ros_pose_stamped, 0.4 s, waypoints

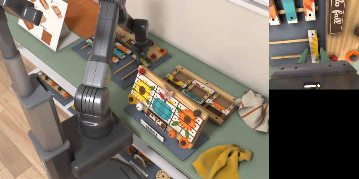R 539 284 31, 0 -1 -100, 99 11 0, 40. Base. Camera -300 -776 1229, 40 55 -73, 79 -61 -2
pose: {position: {x: 0.5386, y: 0.2839, z: 0.0315}, orientation: {x: 0.669, y: 0.743, z: -0.003, w: 0.005}}
gripper: {position: 0.0399}
base: {forward: 0.0000, left: 0.0000, turn_left: 0.000}

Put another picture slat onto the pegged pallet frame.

pose: {position: {x: 0.5388, y: 0.2839, z: 0.0291}, orientation: {x: 0.669, y: 0.743, z: -0.002, w: 0.005}}
gripper: {position: 0.0000}
